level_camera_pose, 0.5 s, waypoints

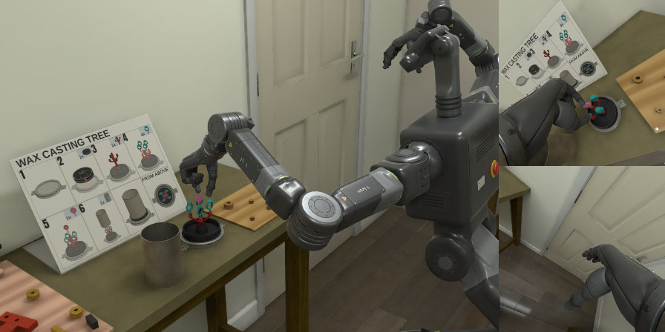R 493 506 1883, 0 100 0, -78 0 62, 96, tips 15 -12 123, 21 106 124, 4 106 125, -13 107 122, -28 104 102. L -142 650 1302, 0 100 0, 80 0 -60, 10, tips 15 -30 125, 16 -65 125, 6 -43 74, -10 -40 66, -22 -39 60. Base. Camera 787, -2 41 91, 100 4 0
R623627721500600500422500562096t500500500i500500500m500500500r500500500l500500500 L465662576500600500580500440010t500500500i500500500m500500500r500500500l500500500 B500500500

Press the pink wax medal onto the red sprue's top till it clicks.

L465666575500600500580500440009
